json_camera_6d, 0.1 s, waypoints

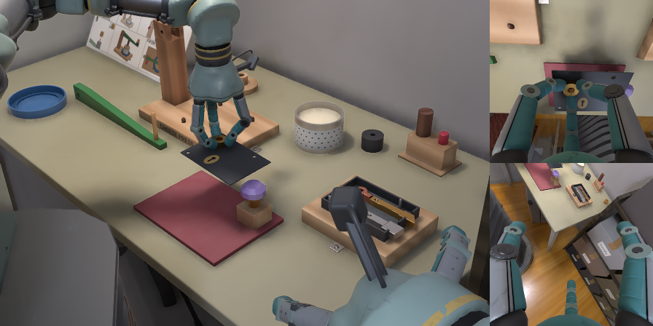R 111 123 510, 12 12 98, 98 11 -14, 142, tips 0 -82 147, 71 41 147, -71 41 147. L -45 -43 1166, 4 84 54, 97 11 -23, 17, tips 0 16 145, 15 -9 145, -14 -7 145. Base. Camera 1448, -4 -84 -55
{"right": {"position": [0.111, 0.123, 0.510], "rotation": [0.130, -0.986, 0.108, 0.984, 0.115, -0.137], "gripper": 0.142, "thumb": [0.000, -0.082, 0.147], "index": [0.071, 0.041, 0.147], "middle": [-0.071, 0.041, 0.147]}, "left": {"position": [-0.045, -0.043, 1.166], "rotation": [0.253, -0.530, 0.809, 0.967, 0.105, -0.234], "gripper": 0.017, "thumb": [0.000, 0.016, 0.145], "index": [0.015, -0.009, 0.145], "middle": [-0.014, -0.007, 0.145]}, "base": [0.000, 0.000, 0.000]}

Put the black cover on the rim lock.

{"right": {"position": [0.112, 0.123, 0.510], "rotation": [0.130, -0.986, 0.106, 0.984, 0.115, -0.136], "gripper": 0.142, "thumb": [0.000, -0.082, 0.147], "index": [0.071, 0.041, 0.147], "middle": [-0.071, 0.041, 0.147]}, "left": {"position": [0.058, -0.032, 1.132], "rotation": [0.251, -0.535, 0.807, 0.967, 0.106, -0.230], "gripper": 0.022, "thumb": [0.000, -0.013, 0.126], "index": [-0.018, 0.013, 0.116], "middle": [0.020, 0.011, 0.115]}, "base": [0.000, 0.000, 0.000]}
